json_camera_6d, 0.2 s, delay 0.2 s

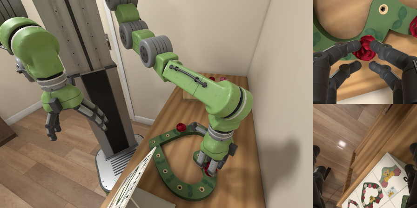R -238 75 447, 9 81 58, 98 -18 10, 126, tips 18 -74 147, 18 74 147, -18 74 147, -18 -74 147. L 180 198 464, 9 81 58, 75 -44 50, 12, tips 19 14 146, 18 -14 145, -18 -13 146, -18 14 146. Base. Camera 512, -8 -81 -58
{"right": {"position": [-0.238, 0.075, 0.447], "rotation": [-0.183, -0.561, 0.807, 0.979, -0.180, 0.097], "gripper": 0.126, "thumb": [0.018, -0.074, 0.147], "index": [0.018, 0.074, 0.147], "middle": [-0.018, 0.074, 0.147], "ring": [-0.018, -0.074, 0.147]}, "left": {"position": [0.180, 0.198, 0.464], "rotation": [-0.655, -0.391, 0.646, 0.750, -0.438, 0.496], "gripper": 0.012, "thumb": [0.019, 0.014, 0.146], "index": [0.018, -0.014, 0.145], "middle": [-0.018, -0.013, 0.146], "ring": [-0.018, 0.014, 0.146]}, "base": [0.000, 0.000, 0.000]}

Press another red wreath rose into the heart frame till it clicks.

{"right": {"position": [-0.235, 0.078, 0.445], "rotation": [-0.184, -0.563, 0.806, 0.979, -0.178, 0.099], "gripper": 0.126, "thumb": [0.018, -0.074, 0.147], "index": [0.018, 0.074, 0.147], "middle": [-0.018, 0.074, 0.147], "ring": [-0.018, -0.074, 0.147]}, "left": {"position": [0.180, 0.196, 0.465], "rotation": [-0.658, -0.399, 0.639, 0.749, -0.439, 0.497], "gripper": 0.003, "thumb": [0.019, 0.012, 0.145], "index": [0.018, -0.011, 0.145], "middle": [-0.018, -0.010, 0.144], "ring": [-0.018, 0.010, 0.144]}, "base": [0.000, 0.000, 0.000]}
